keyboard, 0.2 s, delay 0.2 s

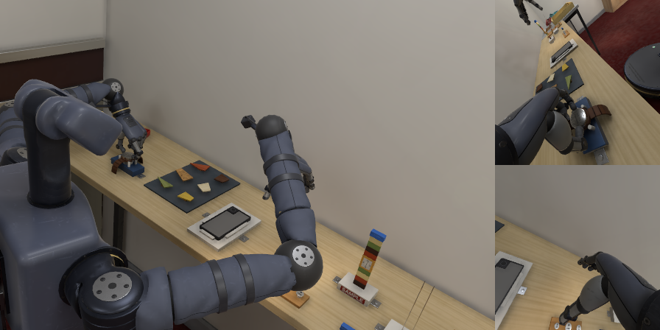R 200 641 1028, 0 100 0, 77 0 63, 96, tips 15 -12 123, 21 106 124, 4 106 125, -13 107 122, -28 104 102. L -261 811 1372, -1 100 0, -82 -1 57, 21, tips 15 -22 106, 17 -71 108, 6 -44 65, -10 -41 58, -22 -41 53. Camera 855, 8 49 87, 99 -16 0

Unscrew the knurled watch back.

L> a1 q21 x15
